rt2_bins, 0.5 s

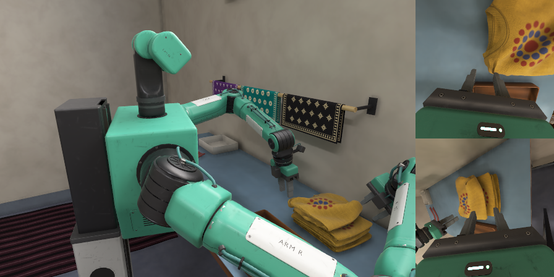R 656 -166 179, 6 60 -79, 21 -79 -58, 41. L 526 95 118, 16 2 -99, 11 -99 0, 41. Base. Camera 45 -747 637, 20 93 -31, 98 -22 -3

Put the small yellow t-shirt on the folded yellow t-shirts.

0 130 153 110 126 134 132 155 123 130 152 128 109 75 161 128 128 128
